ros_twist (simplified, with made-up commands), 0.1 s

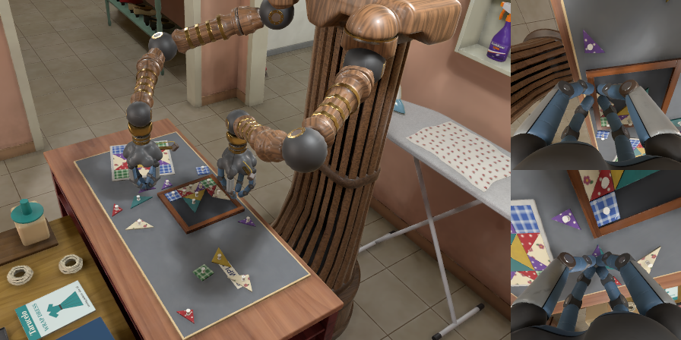R 680 -108 957, 1 0 -100, 89 45 1, 5, tips 0 -13 178, 13 0 178, 0 12 178, -12 0 178. L 426 91 968, 0 0 -100, 77 64 0, 17, tips 0 18 178, 18 0 179, 0 -19 178, -18 0 179. Base. Camera 1103 1229 2078, -44 -66 -61, -86 51 6

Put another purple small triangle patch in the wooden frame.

right_twist: {linear: {x: -0.179, y: 0.169, z: -0.001}, angular: {x: -0.01, y: 0.01, z: -1.30}}
right_gripper: {position: 0.000}
right_thumb: {thumb_x: 0.000, thumb_y: 0.000, thumb_z: 0.000}
right_index: {index_x: 0.000, index_y: 0.000, index_z: 0.000}
right_middle: {middle_x: 0.000, middle_y: 0.000, middle_z: 0.000}
right_ring: {ring_x: 0.000, ring_y: 0.000, ring_z: 0.000}
left_twist: {linear: {x: -0.032, y: 0.123, z: 0.007}, angular: {x: -0.01, y: -0.01, z: -0.98}}
left_gripper: {position: 0.017}
left_thumb: {thumb_x: 0.000, thumb_y: 0.000, thumb_z: 0.000}
left_index: {index_x: 0.000, index_y: 0.000, index_z: 0.000}
left_middle: {middle_x: 0.000, middle_y: 0.000, middle_z: 0.000}
left_ring: {ring_x: 0.000, ring_y: 0.000, ring_z: 0.000}
cmd_vel: {linear: {x: 0.000, y: 0.000}, angular: {z: 0.00}}
